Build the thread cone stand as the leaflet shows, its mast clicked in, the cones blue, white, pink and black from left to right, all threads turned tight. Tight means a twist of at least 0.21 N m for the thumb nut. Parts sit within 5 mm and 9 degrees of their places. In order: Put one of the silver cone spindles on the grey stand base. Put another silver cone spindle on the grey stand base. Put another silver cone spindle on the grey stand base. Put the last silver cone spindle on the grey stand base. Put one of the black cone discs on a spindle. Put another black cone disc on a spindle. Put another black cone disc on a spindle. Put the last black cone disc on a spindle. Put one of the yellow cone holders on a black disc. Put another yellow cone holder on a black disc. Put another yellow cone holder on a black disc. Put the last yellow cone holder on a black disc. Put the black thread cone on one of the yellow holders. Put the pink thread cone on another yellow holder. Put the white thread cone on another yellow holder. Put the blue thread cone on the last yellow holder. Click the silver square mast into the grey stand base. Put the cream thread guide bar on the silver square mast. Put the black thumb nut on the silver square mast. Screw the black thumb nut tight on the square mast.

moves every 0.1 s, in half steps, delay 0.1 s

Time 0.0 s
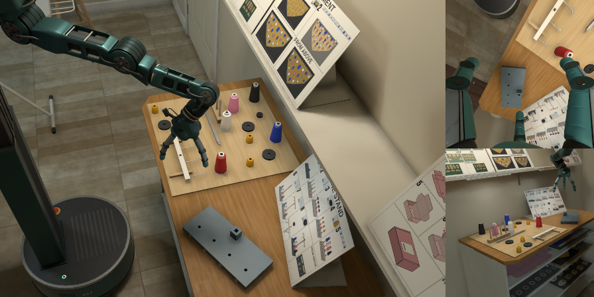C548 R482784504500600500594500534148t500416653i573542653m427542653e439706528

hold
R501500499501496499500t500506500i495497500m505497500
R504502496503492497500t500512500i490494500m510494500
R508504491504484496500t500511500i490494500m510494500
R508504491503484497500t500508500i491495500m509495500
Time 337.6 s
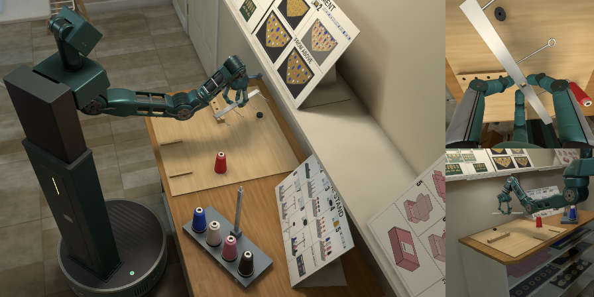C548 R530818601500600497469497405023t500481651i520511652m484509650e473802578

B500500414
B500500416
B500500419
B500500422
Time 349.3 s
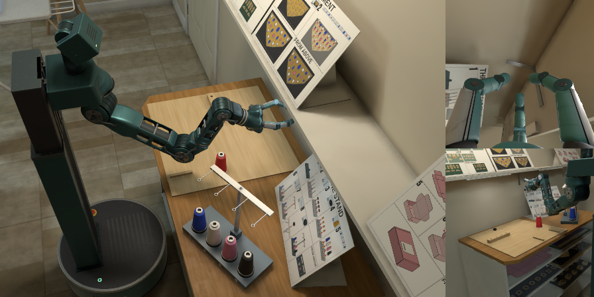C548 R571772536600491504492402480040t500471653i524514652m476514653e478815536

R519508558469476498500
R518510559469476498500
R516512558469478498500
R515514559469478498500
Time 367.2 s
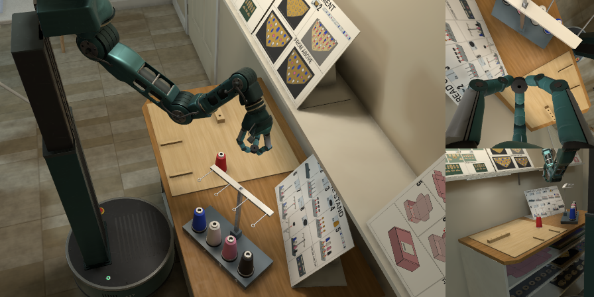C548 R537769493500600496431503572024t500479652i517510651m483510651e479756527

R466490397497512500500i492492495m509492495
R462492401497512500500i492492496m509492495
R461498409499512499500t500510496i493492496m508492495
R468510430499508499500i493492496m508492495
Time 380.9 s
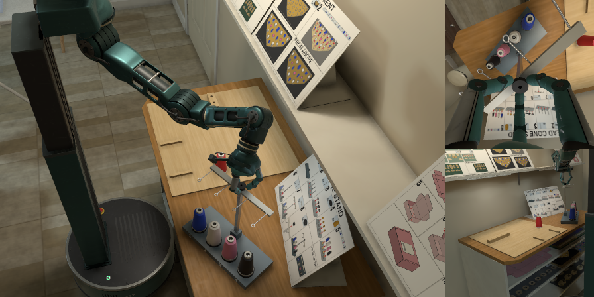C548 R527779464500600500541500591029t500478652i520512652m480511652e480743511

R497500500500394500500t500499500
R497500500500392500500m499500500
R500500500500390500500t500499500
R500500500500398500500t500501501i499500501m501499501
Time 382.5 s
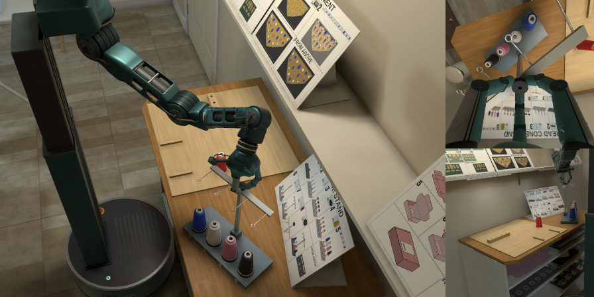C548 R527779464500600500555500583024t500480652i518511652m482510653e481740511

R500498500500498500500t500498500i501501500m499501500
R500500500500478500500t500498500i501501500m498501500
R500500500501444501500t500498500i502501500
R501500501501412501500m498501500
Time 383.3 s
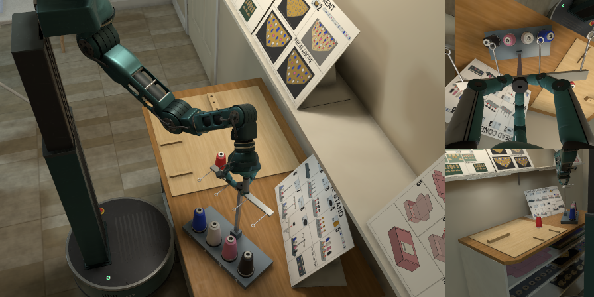C548 R527779465500600500475500597032t500476652i521512652m479512653e475752512

R500500497500436500500t500505500i496498500m505497499
Rm505497500
R499500501501506499500t500501500i499499499m502499499
R499500501501522499500t500503499i495497498m507496497
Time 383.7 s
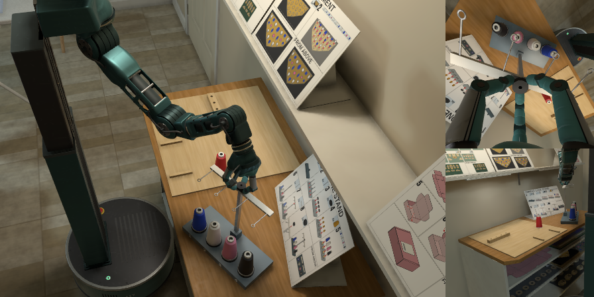C548 R527778464500600500441500580027t500480653i519511653m481511653e471756510

R499502501500554500500t500507497i491495496m510494495
R500500500500588500500t500508496i490494495m511493494
R500500500500604500500i491495496
R500500500499608501500t500509496i490494495m512493494
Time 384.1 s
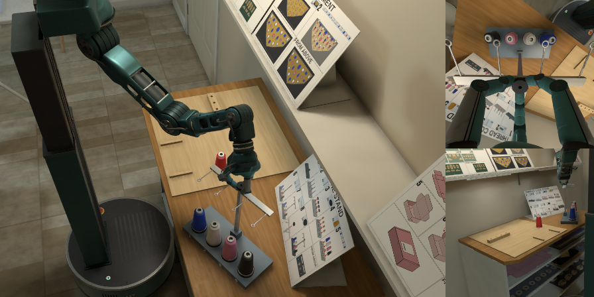C548 R527779464501600501492499600024t500480652i518510652m482510652e475752512

R500500500499608501500t500510496i488493494m513492494
R500498500500600500500t500508496i490494495m510494495
R500498500500566500500t500502499i497498499m503498499
Rt500499500i501500500m499500500
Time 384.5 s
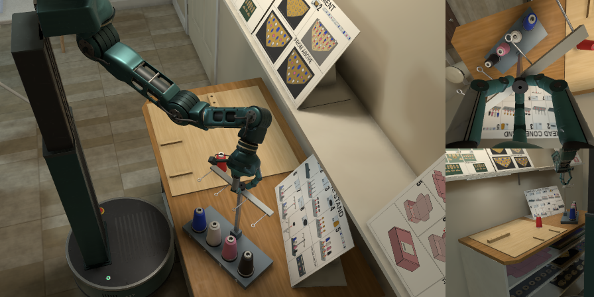C548 R527779464500600500555500584024t500480652i518510652m482510652e481739510

R500498500500498500500t500499500i501501500m499501500
R500500500500478500500t500498500i501501500m498501500
R500500500500444500500t500498500i502501500m498501500
R500500503500412500500t500498500
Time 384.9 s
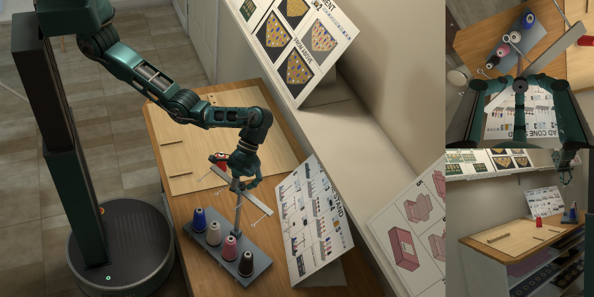C548 R527779464500600500541500591029t500478652i520512652m480512652e480743511

R499500501500394500500
R499500499500392500500t500499500
R499500499500390500500
R499500499499398499500t500502500i498499500m503498500
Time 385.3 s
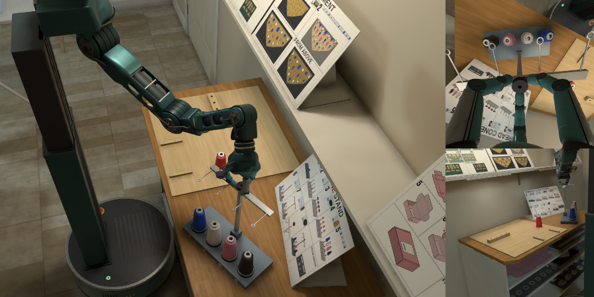C548 R527779464500600501475499597032t500476652i521512652m479512653e475752512

R499500499499436499500t500504500i496498500m505497500
hold
R500500500501504499500t500504500i496498500m500500499
R500502500500522500500t500502499i496498498m505497497
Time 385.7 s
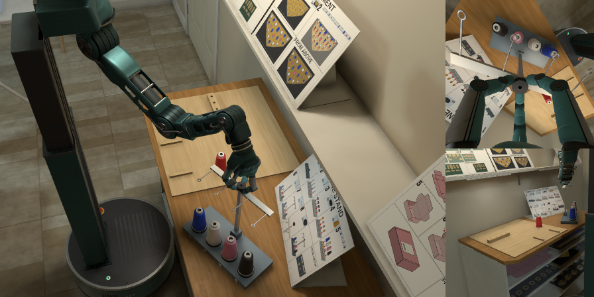C548 R527778464500600500442500581026t500480652i519511653m481511653e471756510

R499502501501556501500t500506497i491495495m511494494
R500500503501588501500t500507497i490494495m513492494
R501500501500604500500
R501500501499606501500t500508497i489494495m514492494
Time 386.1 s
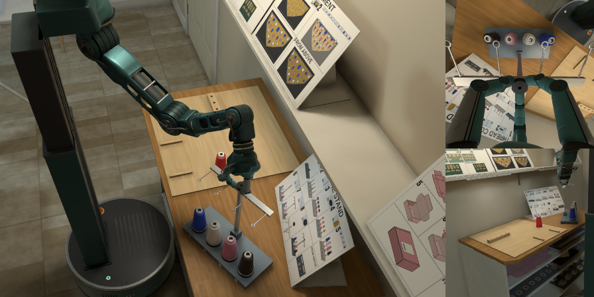C548 R527779464500600501492499600024t500481652i518510652m482510652e475752512

R501498501500608500500t500509496i487493494m515491493
R501498501499602501500t500510495i486492493m516491492
R501498499499566501500
hold
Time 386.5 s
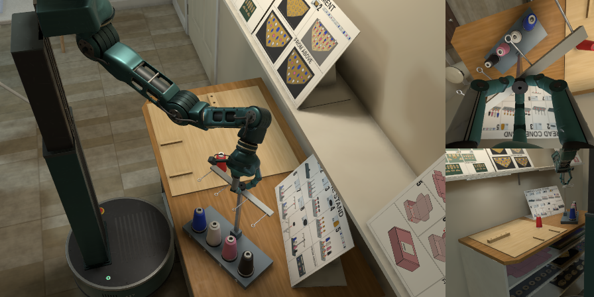C548 R527779464500600500552500585023t500481651i517510652m482510652e481742511

hold
hold
R501498499500502500500t500505498i493496497m508495497
Rt500501500i499500500m501500500
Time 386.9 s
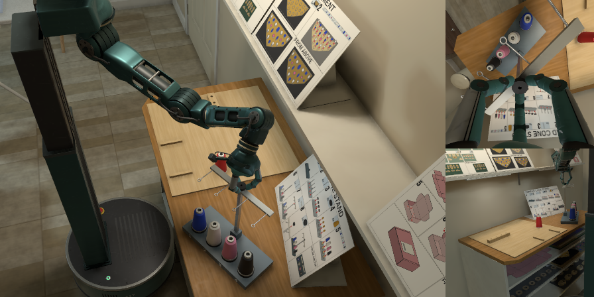C548 R527779464500600500556500583023t500481651i517510652m482510652e482739510

R503498500500494500500t500499500i501500500m499500500
R501500501500478500500t500498500i501501500m499501500
R501502501501444499500t500498499i501501499m498501499
R500502500501412499500t500498499i501501499
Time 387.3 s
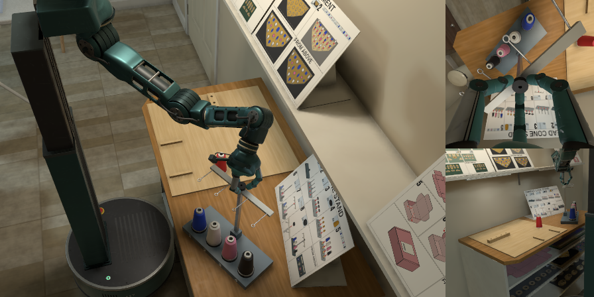C548 R527779464500600500540499591029t500478652i520511652m480511653e480743511

R499500499500394500500
R497500500499390501500
R499500501500392500500
R500500500499398499500t500500502i499500501m501499501
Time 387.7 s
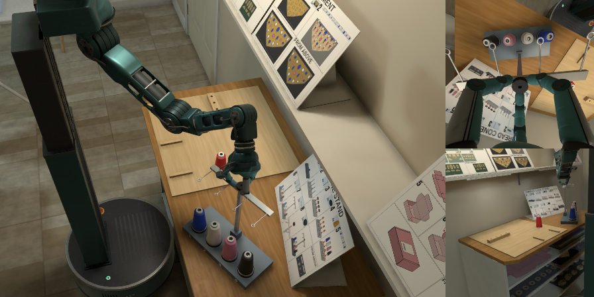C548 R527779465499600500475500597031t500477651i521512652m479512652e475752512

R499500499499436499500t500502502i497499501m503498501
Rt500503501m504498500
R500500500501506499500t500505500i496498500m502499500
R500500500501522499500t500503499i497498499m504498498
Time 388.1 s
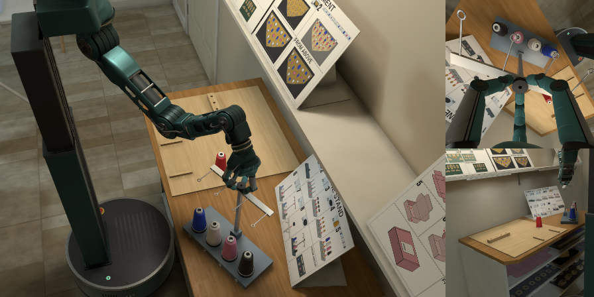C548 R527779464500600500441500581027t500479653i519511653m481511653e471756510

R499500501501554501500t500505497i493496496m509495496
R499502501501586501500t500508496i489494494m512493494
R500500500500604500500m512493494
R501498501499608501500t500509496i488493494m513493494
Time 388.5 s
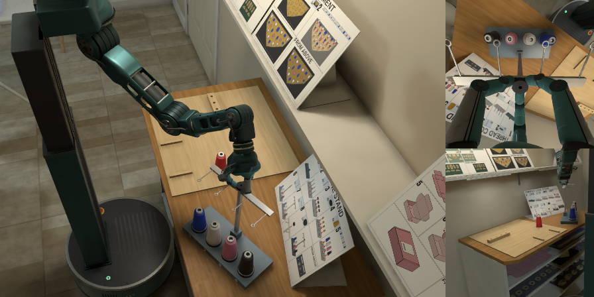C548 R527779464500600501482499598024t500481652i518510652m482510652e474754511

R501498501499608501500t500510495i487492493m514492493
R500498500499602501500t500508497i489494495m511494495
R500498500500566500500t500503499i496498498m504498498
R500498500500528500500t500499500i501500500m499500500
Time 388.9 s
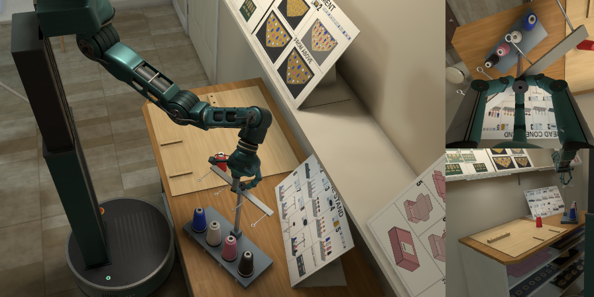C548 R527779464500600500555500584024t500480652i518510652m482510652e482739511

R500498500500498500500t500499500m499501500
R500498500500478500500t500498500i501501500m498501500
R501500501500444500500t500498500i502501500m498501500
R500502503500412500500t500498500m498501500
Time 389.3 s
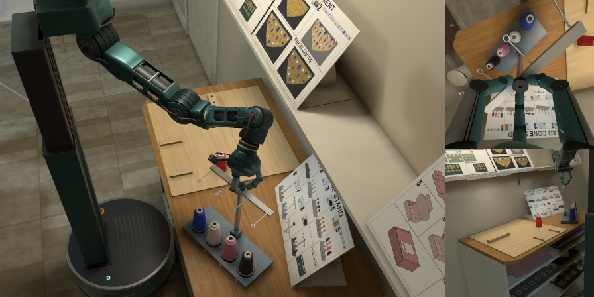C548 R527779464500600500541500591029t500478652i520512652m480512652e480742511

R499502501500394500500
R497500500500390500500
R499498499500390500500
R499500499499398499500t500502500i498499500m502499500
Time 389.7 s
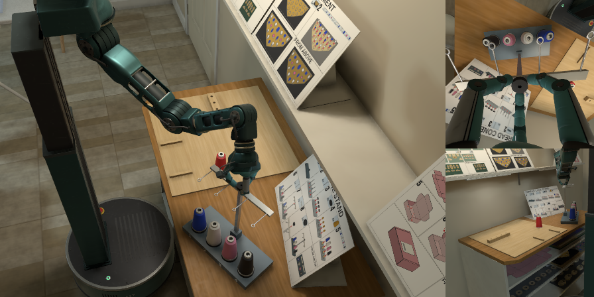C548 R527779465499600500465499594032t500477652i521512652m479512652e473754511

R499500499499436499500t500505500i496498500m504497500
R499500499501478499500i496498500
R500500500501506499500t500501500i496498500m504498500
R500500500500522500500t500504498i495497497m506497497
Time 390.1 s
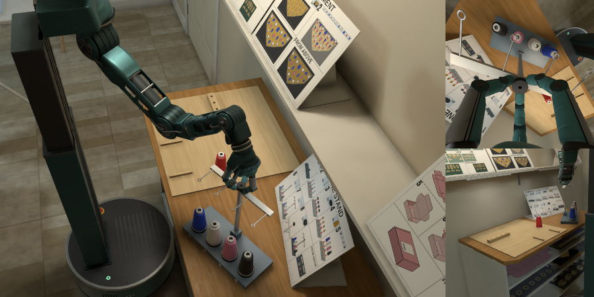C548 R527779464500600500441500581026t500480653i519511653m481511653e471756510

R500502503500554500500t500508496i489494494m511493494
R501500501501588501500t500512494i486492492m515491491
R501500501501604501500t500511495
R501498501500608500500
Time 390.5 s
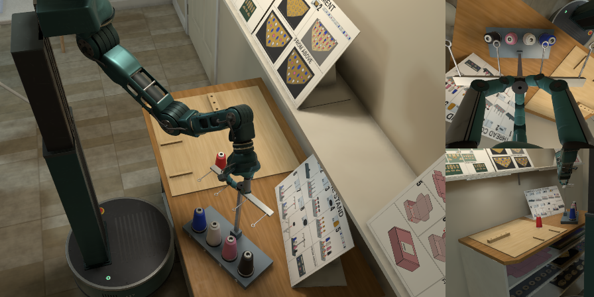C548 R527779464500600501482499598023t500481652i517510652m482510652e474754511

R501498501499608501500m514492493
R501498501499602501500t500508497i490494495m511494495
R501498501499568501500t500503499i496498499m504498499
R501498499499530501500t500499500i501500500m499500500
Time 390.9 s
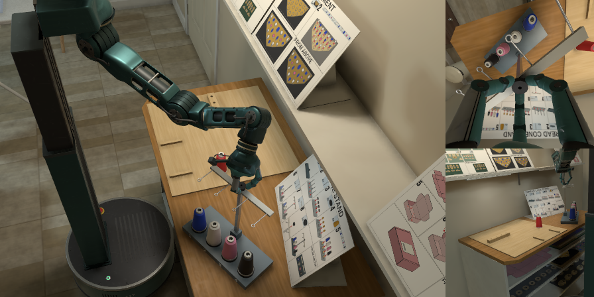C548 R527779464500600500554500584024t500481652i518510652m482510652e481740511

R501498499500500500500t500499500
R501498501500480500500t500498499i501501499m499501499
R501500501500444500500t500498499i501501499m498501499
R501502501500412500500m498501500
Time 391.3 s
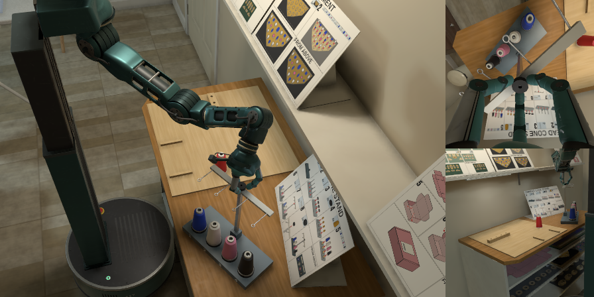C548 R527779464500600500541500591029t500477652i520511652m480511652e480743511

R497502500500394500500
R497500500500390500500t500499500
R499498499500392500500t500498501i501500501
R499500499500400500500t500500501i500500501m501499500
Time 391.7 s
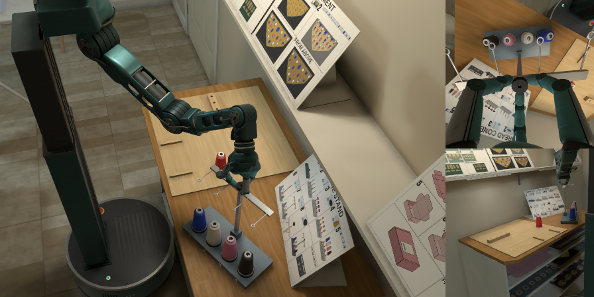C548 R527779465500600500465499594031t500476652i521512652m479512652e473754511

R499500499499436499500t500503501i497499501m503498501
Ri496498500
R500500500501504499500t500505500i496498500m499500500
R499502501501522501500t500501499i498499499m503498498
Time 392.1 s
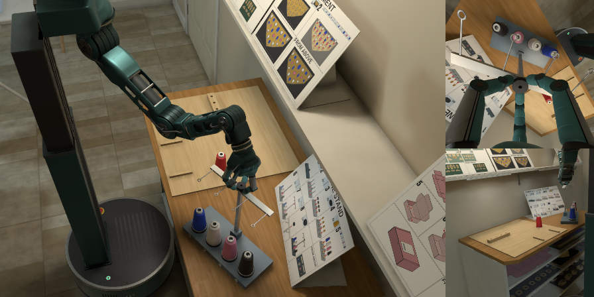C548 R527778464500600500441500581027t500479653i519511653m480511653e471756510

R500502500501556501500t500504498i494496497m508495496
R500500500500588500500t500505497i492496496m510494496
R500500500500604500500t500507497i491495496
R501500501499606501500t500508497i490494495m510494495
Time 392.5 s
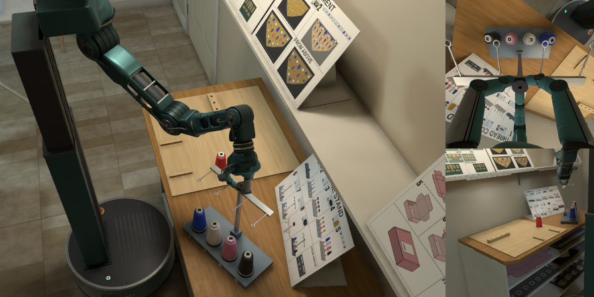C548 R527779464500600501482499598025t500480652i518510652m482510652e474754511

R500498500499608501500t500509496i488493494m512493494
R500498500500600500500t500507497i491494495m509495496
R500498500500566500500t500502499i497498499m503498499
R500498500499528501500t500499500i501500500m499500500
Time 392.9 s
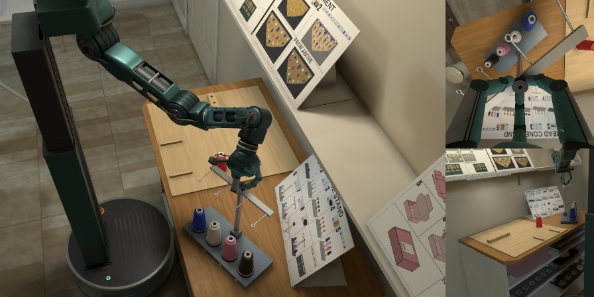C548 R527779464500600501555499584025t500480652i518510652m482510652e481739510

R500498500500498500500t500498500i501501500m499501500
R500498500500478500500t500498500i501501500m498501500
R500500500500444500500t500498500i501501500m498501500
R500502503500412500500
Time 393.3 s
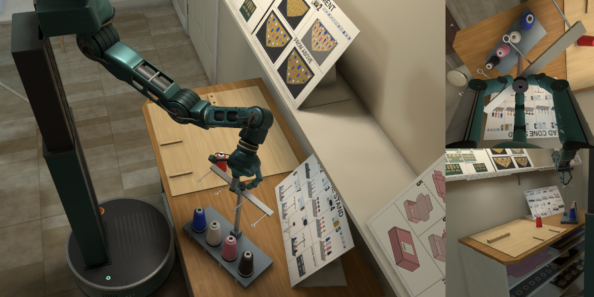C548 R527778464500600500547500588029t500478652i520512652m480511652e481740511

R499500501500394500500
R499500499500390500500
R499500499500392500500i501500500
R499500499499398499500t500501501i498499500m502499500
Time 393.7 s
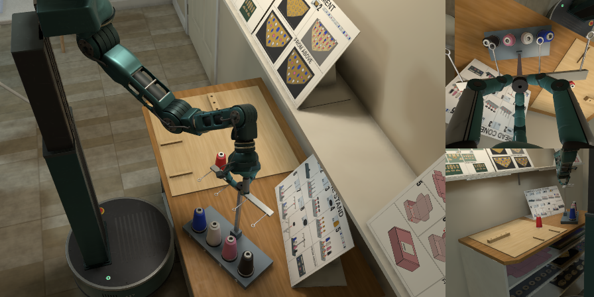C548 R527779464499600500475499597031t500477652i520512652m479512652e475752512

R499500499500436497500t500504501i496498500m504498500
hold
R500500500500504500500t500504500i499499500m501499500
R501500501500522500500t500504498i494497497m505497497
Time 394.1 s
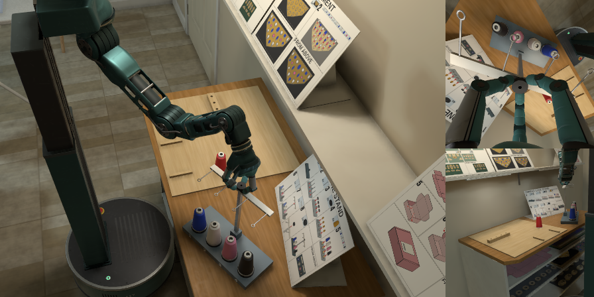C548 R527779464500600500442500581026t500480653i519511653m481511653e471756510

R500500503501556501500t500508496i489493494m511494494
R501500501501588501500t500509495i487492493m513493493
R501500501500604500500t500510495i486492493m514492493
R501498501499608499500t500510495i486492493
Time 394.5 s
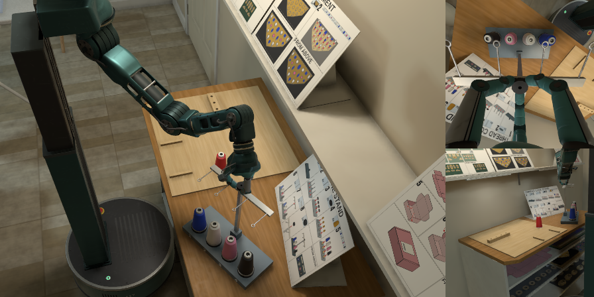C548 R527779464500600501491499600024t500481652i518510652m482510652e475752512

R501498501499608501500
R501498501499602501500
R501498499499566501500
R501498499499528501500
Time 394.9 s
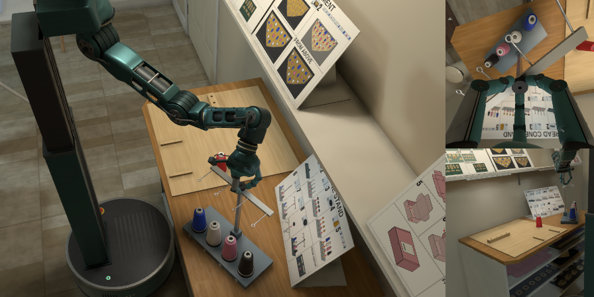C548 R527779464501600500551499586023t500481652i517510652m482510651e480742511

hold
hold
R501498499500502500500t500507497i489494495m511494495
Rt500503499i496498499m504498499
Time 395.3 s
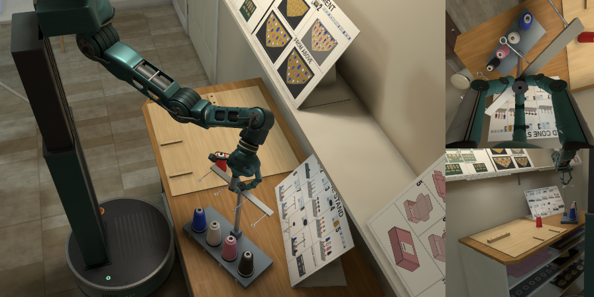C548 R527779464500600500556500583024t500481652i518510652m482510652e482739510

R503498500500494500500t500499500i501500500m499500500
R501498501500478500500t500499500m499501500
R501500501501444499500t500498499i501501499m498501499
R500502500501412499500t500498499i501501499
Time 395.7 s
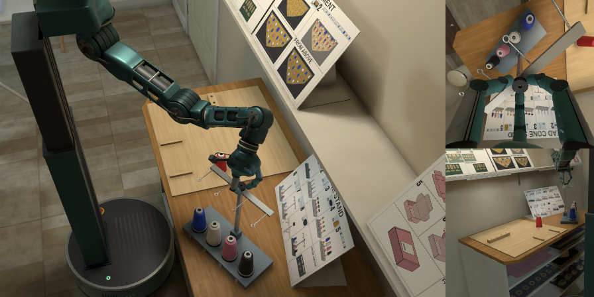C548 R527779464500600500547500588027t500479652i519511652m481511652e481740511

R500500500500396500500m499501500
R497500500499392499500
R497500500499392499500
R499500499499398499500t500500501i501501501m500500501
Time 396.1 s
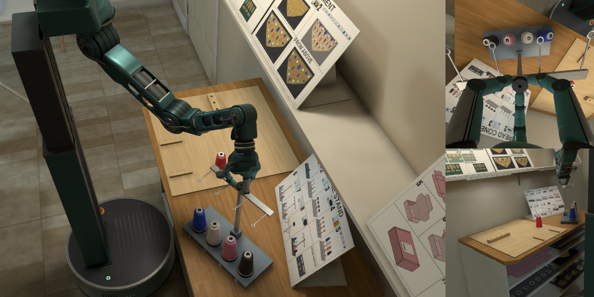C548 R527779465500600500466500594031t500477651i521512652m479512652e473754511

R499500499500436500500t500502501m502499501
Rt500503501m503498501
R500502500500504500500t500504500m504498500
R500500500500522500500t500501500i497498499m503499499
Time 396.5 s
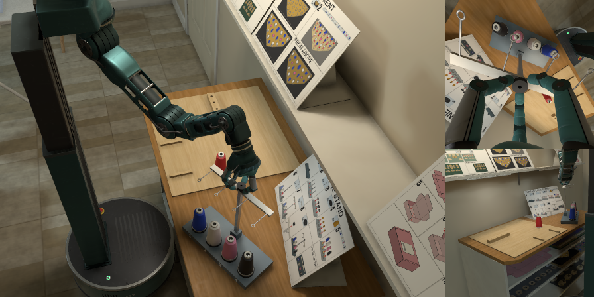C548 R527778464500600500441500581030t500479653i522513653m480511653e471756510

R499500501500556500500t500504498i492496497m507496496
R499500501500588500500
R500500500500604500500t500505497
R500500500500606500500t500506497i494496497m506496497
